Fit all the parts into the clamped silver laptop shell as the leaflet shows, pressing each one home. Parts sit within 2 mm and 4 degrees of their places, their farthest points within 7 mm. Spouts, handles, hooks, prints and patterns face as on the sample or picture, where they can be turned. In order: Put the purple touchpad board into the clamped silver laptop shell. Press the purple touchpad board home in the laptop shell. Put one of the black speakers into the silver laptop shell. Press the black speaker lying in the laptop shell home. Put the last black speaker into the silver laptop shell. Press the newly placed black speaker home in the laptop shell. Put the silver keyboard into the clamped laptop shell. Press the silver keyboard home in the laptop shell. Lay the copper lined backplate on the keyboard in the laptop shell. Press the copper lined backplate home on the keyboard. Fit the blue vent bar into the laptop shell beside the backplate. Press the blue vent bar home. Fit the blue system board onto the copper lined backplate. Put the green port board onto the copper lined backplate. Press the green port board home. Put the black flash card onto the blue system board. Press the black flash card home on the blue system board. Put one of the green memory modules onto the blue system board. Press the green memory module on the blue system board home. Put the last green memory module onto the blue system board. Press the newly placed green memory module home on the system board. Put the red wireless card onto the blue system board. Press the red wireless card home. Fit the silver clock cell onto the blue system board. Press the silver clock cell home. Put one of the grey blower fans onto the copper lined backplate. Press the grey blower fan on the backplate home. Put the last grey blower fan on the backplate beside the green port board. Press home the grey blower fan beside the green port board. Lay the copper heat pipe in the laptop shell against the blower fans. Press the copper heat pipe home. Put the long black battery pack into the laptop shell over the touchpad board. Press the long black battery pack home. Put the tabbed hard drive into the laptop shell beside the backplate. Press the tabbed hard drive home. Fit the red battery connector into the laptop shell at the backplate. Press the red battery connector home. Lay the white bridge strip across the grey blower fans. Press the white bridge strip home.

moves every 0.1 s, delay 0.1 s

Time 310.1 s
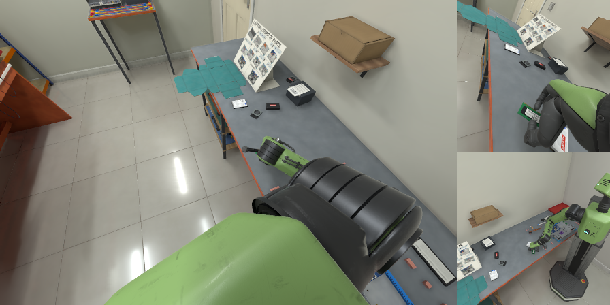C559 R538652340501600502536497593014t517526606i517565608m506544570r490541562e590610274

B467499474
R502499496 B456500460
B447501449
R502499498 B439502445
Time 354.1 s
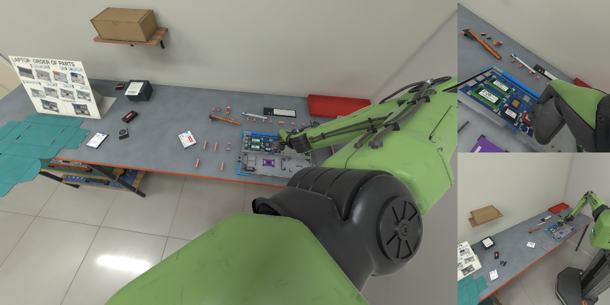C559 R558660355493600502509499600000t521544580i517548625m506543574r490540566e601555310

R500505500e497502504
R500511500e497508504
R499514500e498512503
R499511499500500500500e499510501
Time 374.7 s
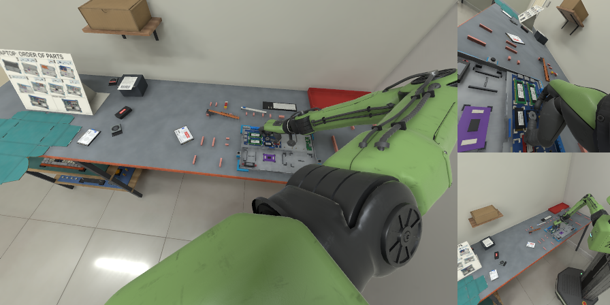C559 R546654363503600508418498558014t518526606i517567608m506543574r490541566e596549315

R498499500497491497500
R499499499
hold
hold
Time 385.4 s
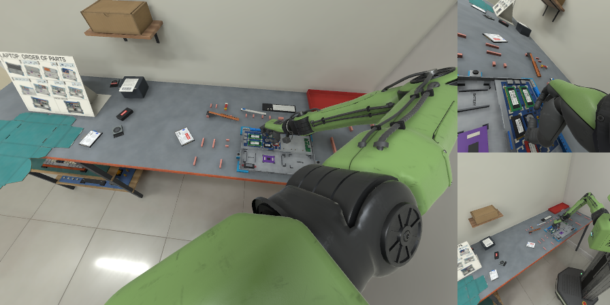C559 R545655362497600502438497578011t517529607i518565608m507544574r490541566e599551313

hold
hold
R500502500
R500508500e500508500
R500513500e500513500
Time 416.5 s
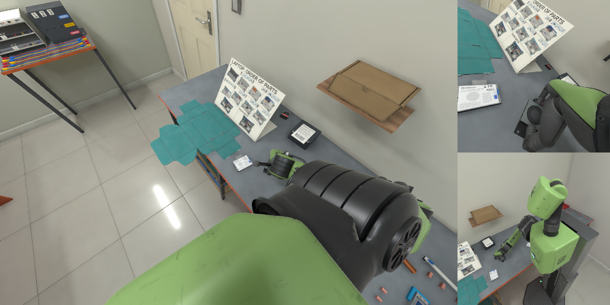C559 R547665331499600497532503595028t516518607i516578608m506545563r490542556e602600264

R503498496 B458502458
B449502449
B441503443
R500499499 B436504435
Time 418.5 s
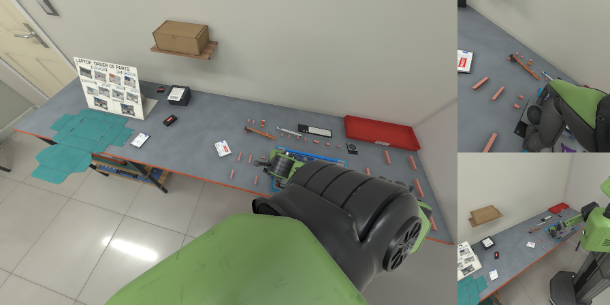C559 R547665331499600497532503595028t516518607i516578608m506545563r490542556e602600265

B500501430
B500501434
B500501442
B500501455
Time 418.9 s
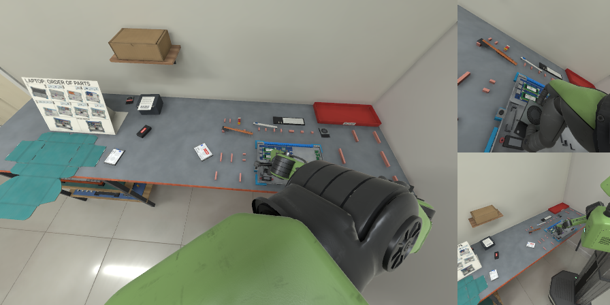C559 R547665331499600497532503595028t516518607i516578608m506545563r490542556e601599266

B501501473
R499500500
R497500501
hold
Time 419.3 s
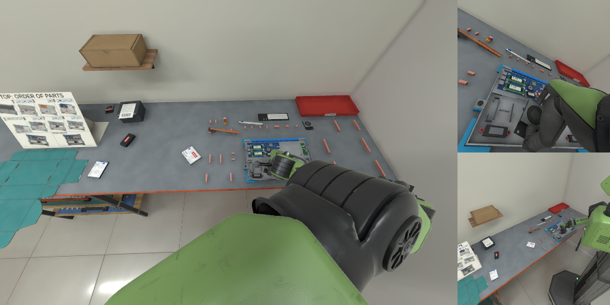C559 R547665331499600498532503595028t516518607i516578608m506545563r490542556e600600268

hold
hold
R505502505501499500500 B500500500
R510504512503498500500
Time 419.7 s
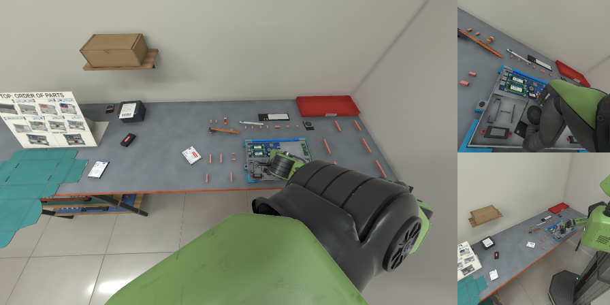C559 R546665331499600497532503595028t516518607i516578608m506545563r490542556e600600268

R516506518504496500500
R520507522504495501500
R523507523504495501500
R523505523503495501500
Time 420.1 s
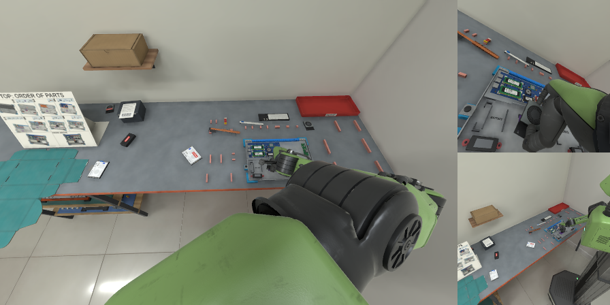C559 R553667339498600502527498596028t516518607i516578608m506545563r490542556e605590275

R522503522502494501500
R522502522502494501500
R521502521501494501500t501505498i501496500m500500499r500501500
R521501520500493501500
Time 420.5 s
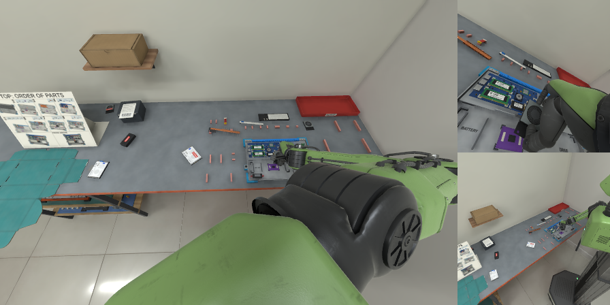C559 R563669348496600505519496598028t516518607i516578608m506545563r490542556e608577285

R520500519499493501500
R519498518498493501500
R517497517497493501500
R516497517496493501500
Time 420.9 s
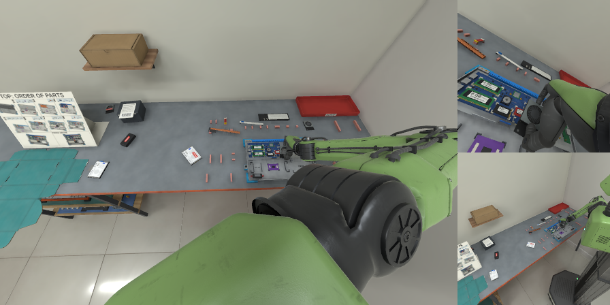C559 R571669355494600502509498600028t517519606i516579608m506545562r490543556e607566296

R514496516495494501500
R513496515494494501500
R509496512495495501500
R506497509496496500500
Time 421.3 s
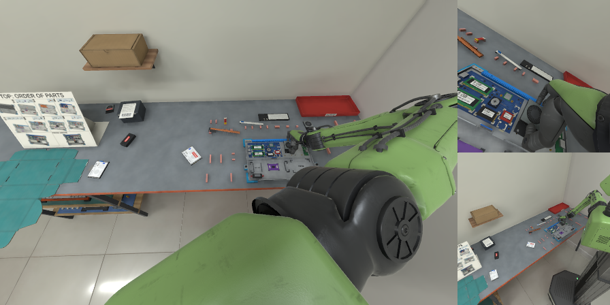C559 R576668361493600496501504600028t517519606i516579608m506545562r490543556e603558305

R503498505497498500500
hold
R500499500500500500500
hold
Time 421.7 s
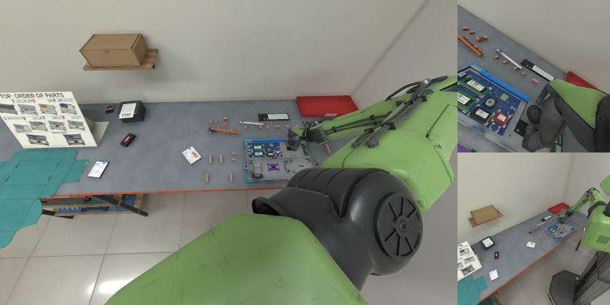C559 R577667363493599491497509600028t517519606i516579608m506545562r490543556e600555310

hold
R499501500
R499505500t499504499i500494499e500506500
R500513500e500514500
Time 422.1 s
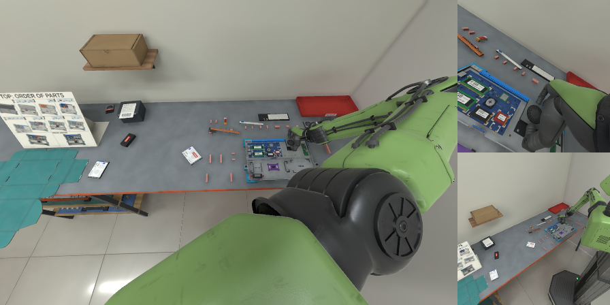C559 R577667363493599491497509600028t517519606i516579608m506545562r490543556e601555310

R500521500e500520499
R500524501e500524500
R499521501e499521501
R499513501e500513501
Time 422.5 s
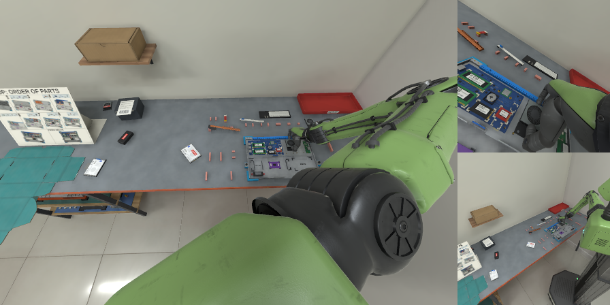C559 R577667363493599491497509600028t516518607i516578608m506545562r490543556e601556310

hold
hold
hold
hold
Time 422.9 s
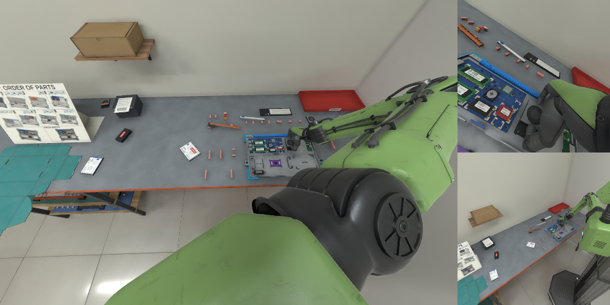C559 R577667363493599491497509600028t516518607i516578608m506545562r490543556e601555310

hold
R500501500
R500504500e500505500
R500507500e500508500
R500506500e500507500
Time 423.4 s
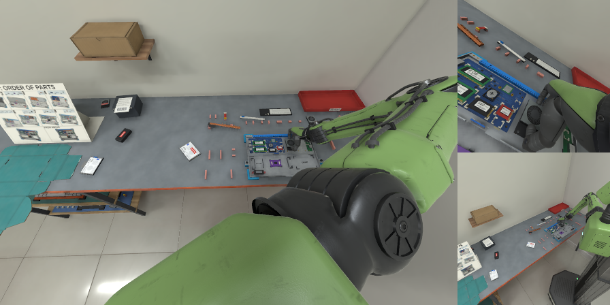C559 R577667363493599491497509600028t516518607i516578608m506545562r490543556e601555310

hold
hold
hold
hold
hold
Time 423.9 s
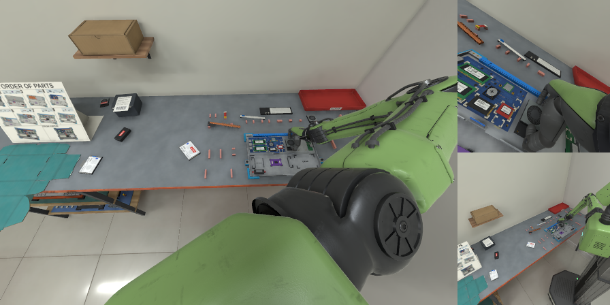C559 R577667363493599491497509600028t516518607i516578608m506545562r490543556e601555310

Rt500502499i500498499
Rt500499500i500500501
Rt500498500i500502503
Rt500498501i500502504
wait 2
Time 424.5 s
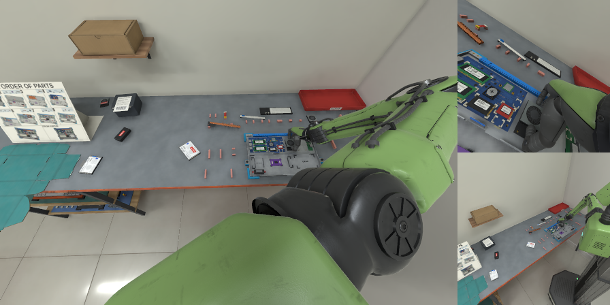C559 R577667363493599491497509600031t516516607i516581612m506545562r490543556e601555310

Rt499498502i500499498m500499505r500498504
Rm500498507r500497506
Rt499498501m500498507r500497507
Rm500500505r500499505
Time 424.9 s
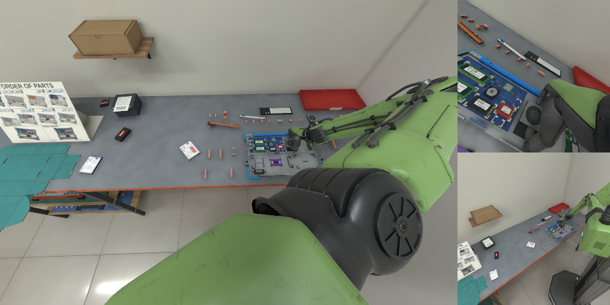C559 R577667363493599491497509600032t516514609i516580610m506543569r490540561e601555310

Rr500500502
R500497500e500497500
R500490500e500490500
R500482499e500483500
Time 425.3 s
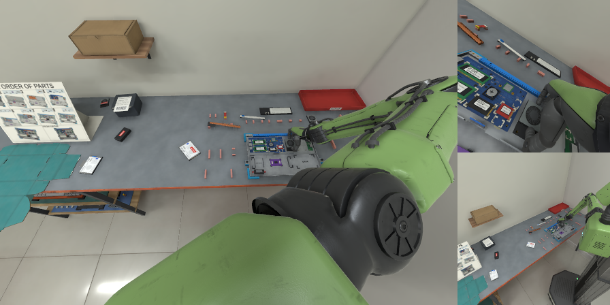C559 R577667363493599491497509600033t515514609i516580610m506543571r490540563e600555310

R500480499m500500501r500500501e501481499
R500485499m500500502r500500502e501486499
Rm500500502
Rm500500502
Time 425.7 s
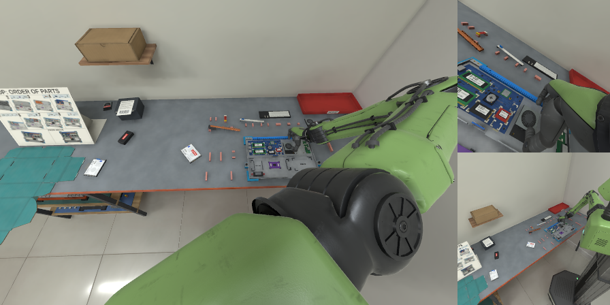C559 R577667363493599491497509600033t515514609i516580610m506543573r490540565e601555310

hold
Rr500500501
hold
Rt502501501i500502501
Rt521510504i500515504m499500511r500499504
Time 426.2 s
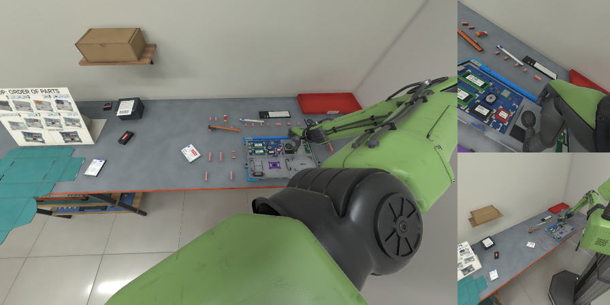C559 R577667363493599491497509600033t516514609i516580610m506543574r490540566e601555310

Rt544532499i502536503m498520541r499504526
Rt551552485i505552491m497570548r496539552
Rt533565469i507543486m499603519r493592536
Rt500562464i508523489m500585491r494599504
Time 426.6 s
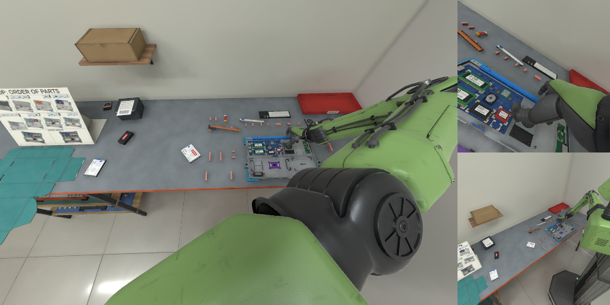C559 R577667363493599491497509600042t572562599i520632606m503606627r487577620e601555310

Rt488540475i507509493r496567479
Rt488520486i503501499
Rt494502501i496484513m500486509r500500499
Rt494483511i491452527m499443518r502461520
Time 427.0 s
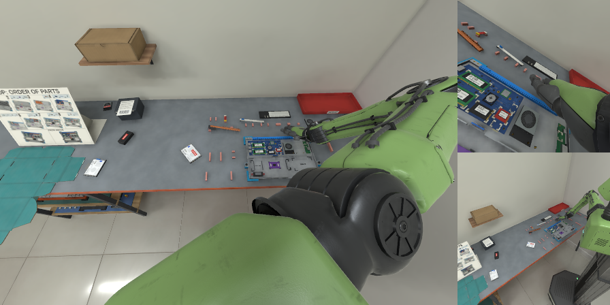C559 R577667363493599491497509600024t560602574i525637604m504645610r483643600e601555310

Rt485468515i493424524m501406491r505414508
Rt474456506i497429511m502416459r506408471
Rt469458495i499456499m501454454r505439448
Rt479473494i500480496r503479462
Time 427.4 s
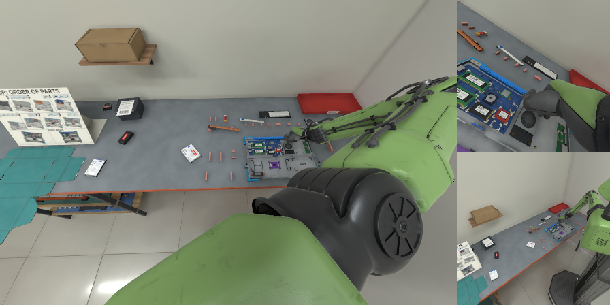C559 R577667363493599491497509600000t535559586i517556627m505545585r489543584e601555310

Ri500492498r501497487
Rt495495499i501493498m501500495r500500494
R499500499t497498498i500496499
R499500498500501498500t497498499i500499500
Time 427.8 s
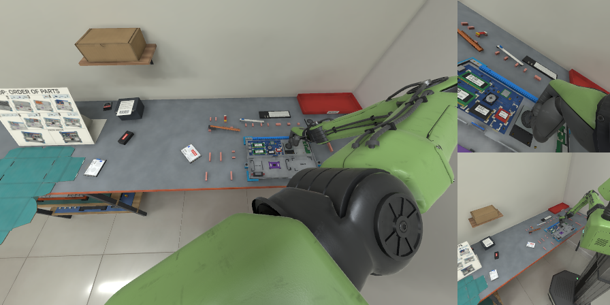C559 R577667363493599491497509600000t522545581i517548625m506543576r490540567e601555310

R499501496499501496500t499499499m500500499
R499501496499501496500
R499501496500501496500
hold
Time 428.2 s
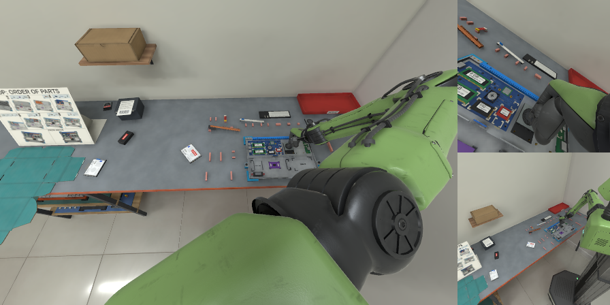C559 R577667362498600491499509600000t521544581i517548625m506544575r490540566e599553312

hold
hold
hold
R500504500e499503501
R500510500e499509501
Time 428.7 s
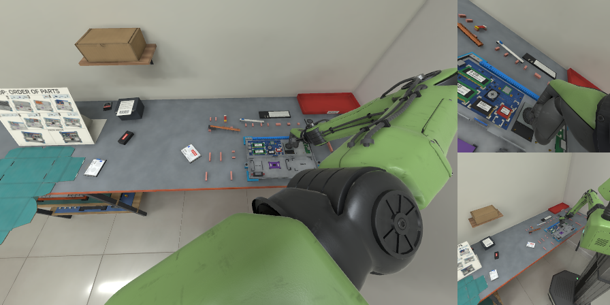C559 R577667362499600491499509600000t521544581i517548625m506544575r490540566e599553312

R500515500e499514501
R499513500e499513501
R499510497i500502501
Ri499507503
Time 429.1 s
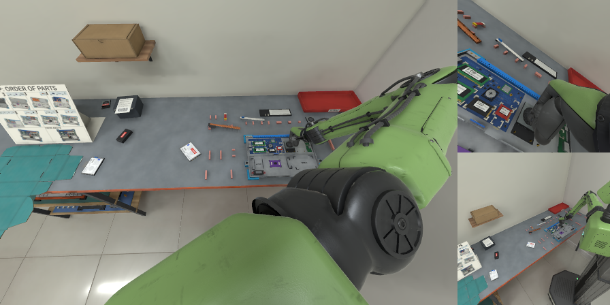C559 R578666365499600493500507600000t521544580i518541622m506544575r490540566e598553315

hold
Ri498509503
hold
Ri498511504
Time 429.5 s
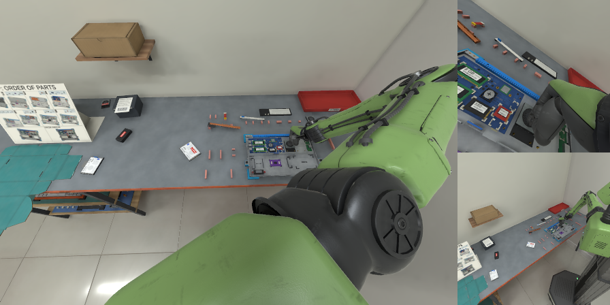C559 R578666365499600492500508600000t521542581i519539621m506544575r490540566e598552315

R499509492i498512504
R499510492i498513504
hold
R501503504499500500500i497516505
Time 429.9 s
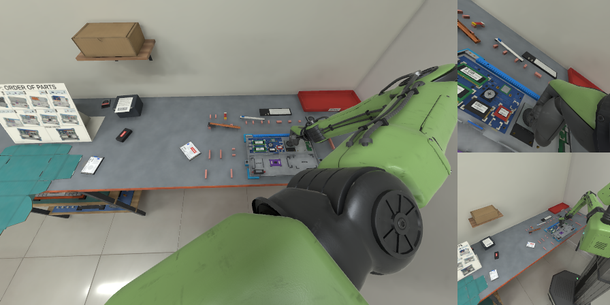C559 R578665366499600493500507600000t521542581i519539621m506544575r490540566e598552316

Ri497516506
Ri497518506
Ri497520507
Ri496524508
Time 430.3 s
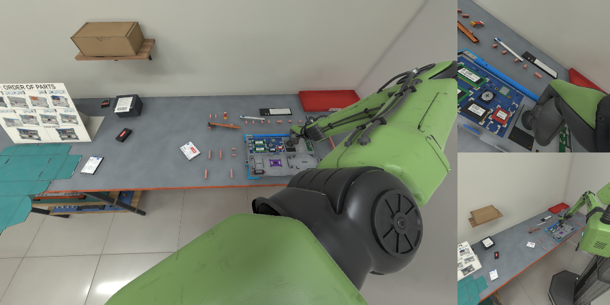C559 R578666366499600492500508600000t521543581i519536619m506544575r490540566e597552316

Ri496525508
R501498499i495527508e504498495
R501490500i495529507e504490495
R501480501e503482496
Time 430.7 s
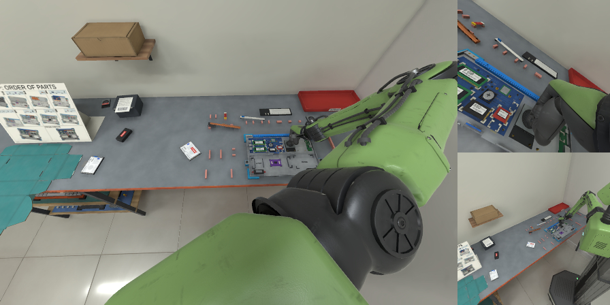C559 R578666365499600492499508600000t521543581i518545623m506544575r490540566e597551315

R501474500e503478497
R500471498i501495499e502477497
R500473498i501490498e501477498
R500480499i502490498e500480500
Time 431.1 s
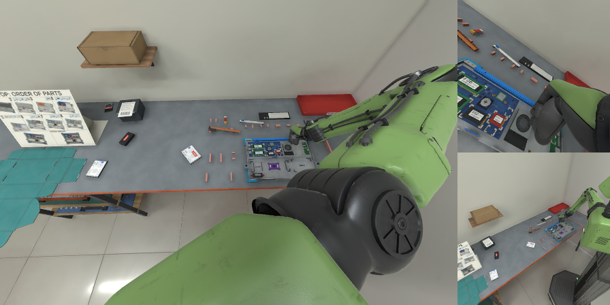C559 R578666365499600492500508600000t521544580i516558627m506543575r490540566e598551314

R501490500i501493498e500489500
hold
hold
R499500500
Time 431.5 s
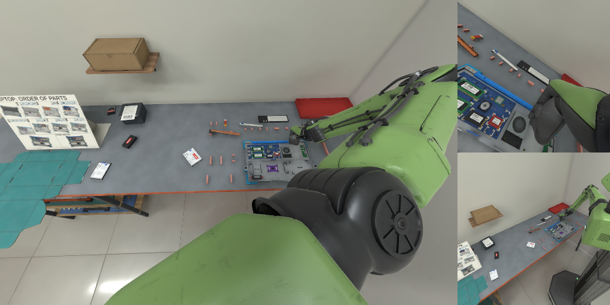C559 R578666365499600492500508600000t521544580i517549625m506543575r490540566e597552314

hold
B500500499
B500500492
B500500478
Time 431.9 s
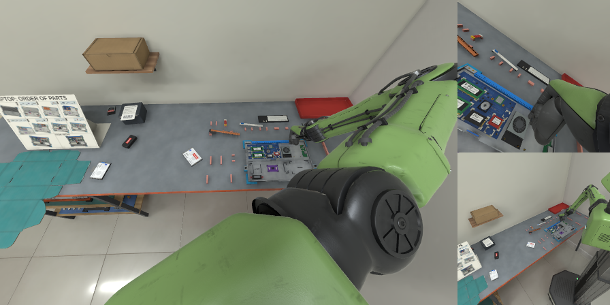C559 R578666365499600492500508600000t521544580i517548625m506543575r490540566e597552314

B500500462
R501500499 B500500448
R502500499 B500500437
B500500428
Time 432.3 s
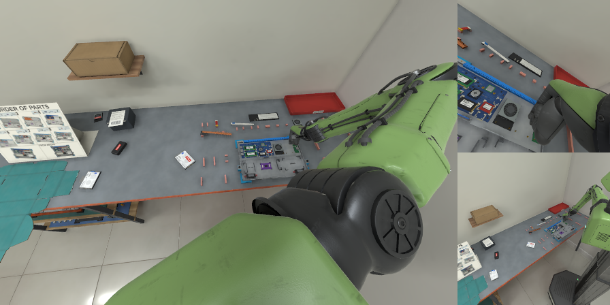C559 R578666365499600492500508600000t521544580i517548625m506543575r490540566e597552314

R501500499 B500500424
R500500499 B500500423
B500500427
B500500433
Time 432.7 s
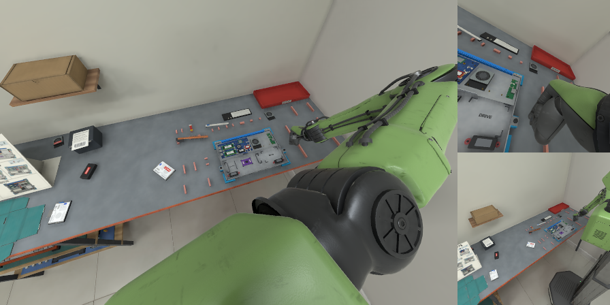C559 R578666365499600492500508600000t521544580i517548625m506543575r490540566e600552312

B500500443
B500500456
R498500500 B500500471
B501500487
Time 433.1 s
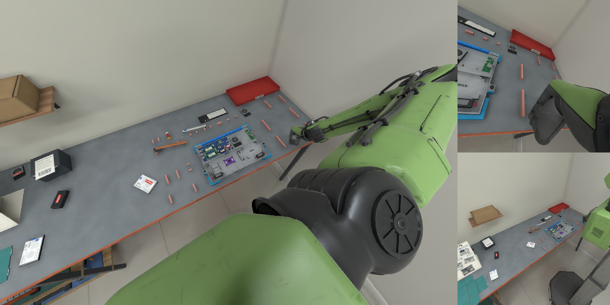C559 R578666365499600492500508600000t521544580i517548625m506543575r490540566e598552313

R497499501 B506500498
B517500506
B531500509
B545501513
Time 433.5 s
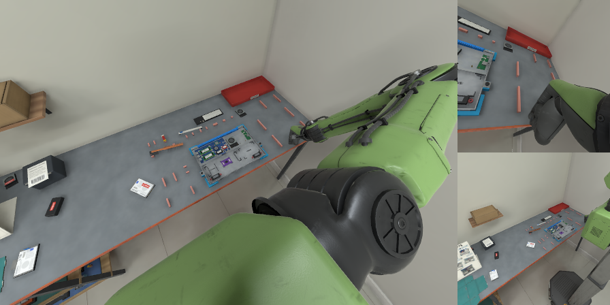C559 R577666365499600492500508600000t521544580i517548625m506543575r490540566e595552318

B555501515
B562501516
B566501516
B567501518
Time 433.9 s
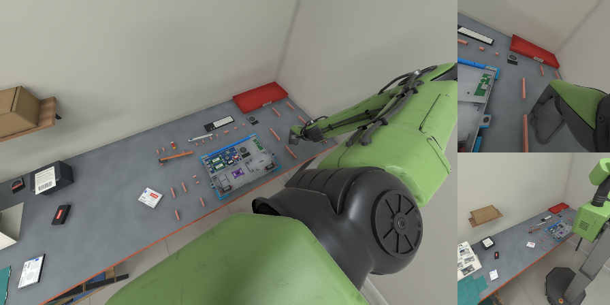C559 R578666365499600492500508600000t521544580i517548625m506543575r490540566e595552318

R500500500 B564501517
B558501515
B550501513
B539500510
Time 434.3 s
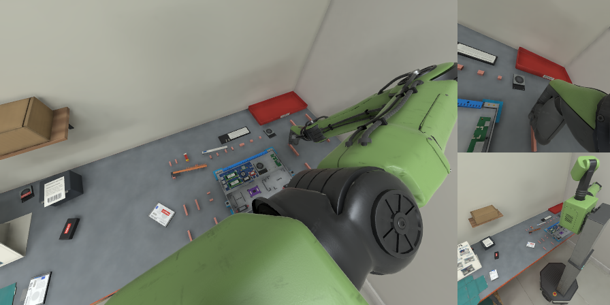C559 R578666364499600491500509600000t521544580i517548625m506543575r490540566e596552316

B526500506
B512500503
hold
hold
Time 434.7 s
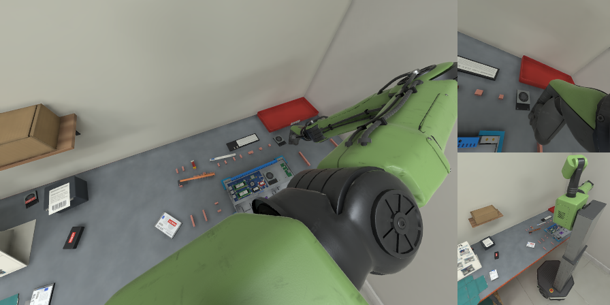C559 R578666364499600491500509600000t521544580i517548625m506543575r490540566e597552314

hold
hold
hold
R498497506500496500500
